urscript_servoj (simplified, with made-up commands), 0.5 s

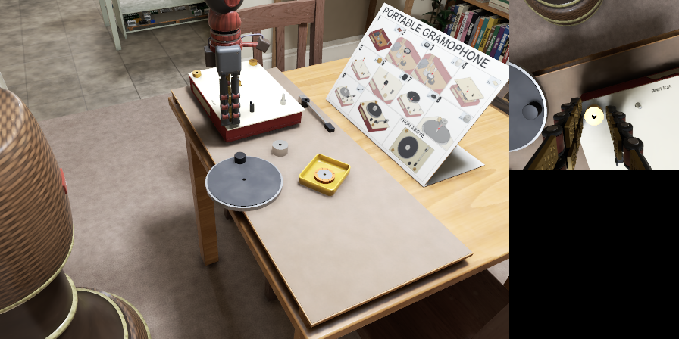R joints -3 23 38 87 0 33 -163, 593 28 111, 0 0 -100, 24 97 0, 31. Torso joints 254. Base. Camera 294 -766 658, 32 69 -65, 91 -42 0
servoj([-0.0499, 0.3954, 0.6580, 1.5172, -0.0035, 0.5703, -2.8485])
rq_move(194)
set_torso([0.254])
set_base([0.000, 0.000, 0.0000])

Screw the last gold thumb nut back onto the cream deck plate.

servoj([-0.0465, 0.3897, 0.6611, 1.5234, 0.0081, 0.5615, -2.8775])
rq_move(219)
set_base([0.000, 0.000, 0.0002])
